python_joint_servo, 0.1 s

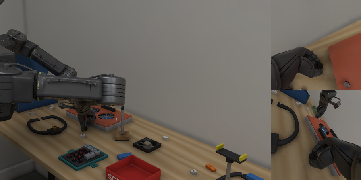R joints 85 28 -111 114 40 -48 63, 448 16 12, 0 0 -100, 72 70 0, 22, tips 13 21 104, 20 56 105, 5 55 105, -8 34 56, -18 33 50. L joints 96 45 -125 98 48 -64 107, 572 282 13, 0 0 -100, -81 -58 0, 21, tips 13 -22 105, 20 -56 105, 5 -55 106, -8 -34 56, -17 -33 50. Torso joints 671. Base. Camera -202 -1167 629, 59 75 -31, 79 -61 3
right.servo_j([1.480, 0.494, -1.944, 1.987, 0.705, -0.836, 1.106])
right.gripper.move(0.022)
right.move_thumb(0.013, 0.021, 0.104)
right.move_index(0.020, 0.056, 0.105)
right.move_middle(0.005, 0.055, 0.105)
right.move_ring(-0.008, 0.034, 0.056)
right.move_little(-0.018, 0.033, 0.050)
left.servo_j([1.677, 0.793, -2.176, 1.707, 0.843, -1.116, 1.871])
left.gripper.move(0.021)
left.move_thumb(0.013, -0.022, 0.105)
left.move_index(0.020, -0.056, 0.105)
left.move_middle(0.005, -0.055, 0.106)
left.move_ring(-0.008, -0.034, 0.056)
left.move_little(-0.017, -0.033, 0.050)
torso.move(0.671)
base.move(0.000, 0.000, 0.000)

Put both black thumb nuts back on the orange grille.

right.servo_j([1.479, 0.493, -1.944, 1.986, 0.703, -0.836, 1.106])
right.gripper.move(0.019)
right.move_index(0.020, 0.053, 0.105)
right.move_middle(0.005, 0.053, 0.105)
right.move_little(-0.017, 0.033, 0.050)
left.servo_j([1.676, 0.793, -2.176, 1.706, 0.842, -1.115, 1.872])
left.gripper.move(0.005)
left.move_thumb(0.014, -0.034, 0.101)
left.move_index(0.019, -0.053, 0.104)
left.move_middle(0.005, -0.051, 0.103)
left.move_ring(-0.008, -0.034, 0.054)
left.move_little(-0.017, -0.033, 0.049)
